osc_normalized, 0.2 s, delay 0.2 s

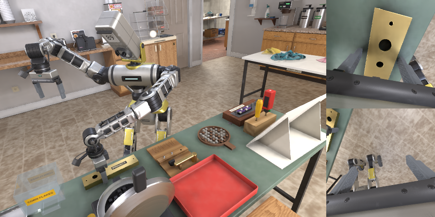R 384 -295 335, 0 0 -100, 0 -100 0, 110. L 535 -31 19, 0 0 -100, -71 -70 0, 80. Base. Camera 1078 422 671, -85 -22 -47, -21 97 -8

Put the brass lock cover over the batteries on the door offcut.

[0.000, 0.000, 0.000, 0.000, 0.000, 0.000, -1.00, 0.000, -0.001, -0.002, 0.000, 0.000, 0.000, 0.13, 0.000, 0.000, 0.000]
